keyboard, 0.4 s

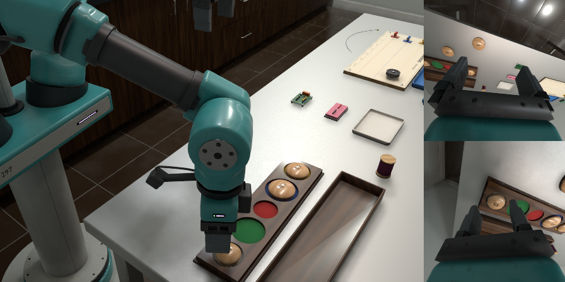R 13 510 435, -1 100 0, 4 0 100, 55. L 8 318 888, 0 100 0, 49 0 87, 94. Camera 590, 0 60 80, 100 0 0

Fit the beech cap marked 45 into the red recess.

R> d16 f29 w1 q2
